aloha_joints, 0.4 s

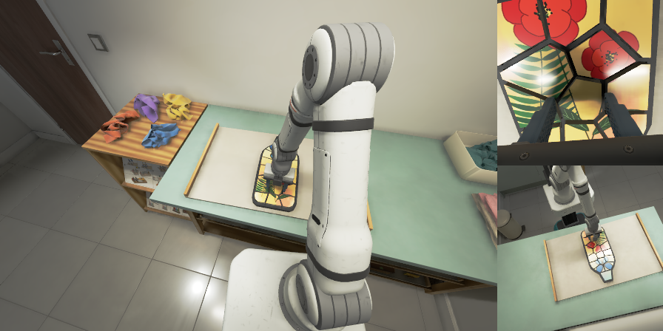R joints -12 31 131 1 18 20, 440 80 45, 0 0 -100, -16 -99 0, 57. Torso joints 514. Base. Camera -1 157 739, 62 5 -79, 9 -100 0
[-0.206, 0.538, 2.290, 0.011, 0.312, 0.358, 0.52, 0.514, 0.000, 0.000, 0.000]

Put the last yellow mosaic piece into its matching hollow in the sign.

[-0.195, 0.460, 2.290, 0.010, 0.391, 0.357, 0.52, 0.514, 0.000, 0.000, 0.000]
